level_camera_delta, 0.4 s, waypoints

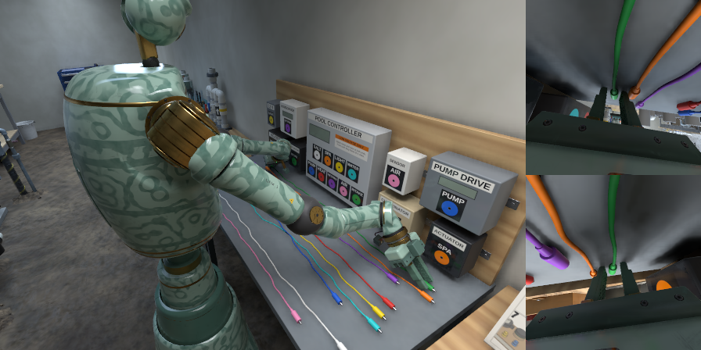R 408 639 519, 46 70 -54, 76 1 65, 25. L 10 639 1272, -23 70 68, -95 -2 -31, 23. Base. Camera 655, -3 48 88, 100 6 0

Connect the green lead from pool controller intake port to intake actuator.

R500502500500501501475 L500500500500500501477 B500500500
